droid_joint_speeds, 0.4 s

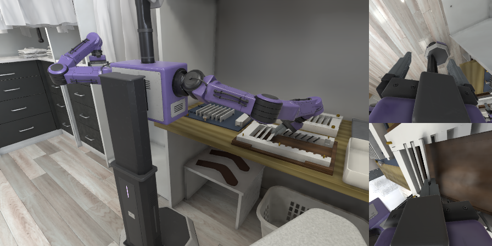R joints 140 102 33 79 -24 -111 19, 374 -529 60, 3 62 -79, -3 -78 -62, 5. L joints 89 141 122 125 -5 -154 104, 147 536 290, 0 0 -100, 77 -64 0, 94. Torso joints 806. Base. Camera -644 -688 528, 75 53 -40, 57 -82 -2

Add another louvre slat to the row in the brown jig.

[-0.02, 0.00, -0.05, 0.05, -0.05, 0.12, -0.05, 1.00, -0.01, 0.00, 0.00, 0.00, 0.00, 0.00, 0.00, 0.00, -0.001, 0.000, 0.000, 0.000]
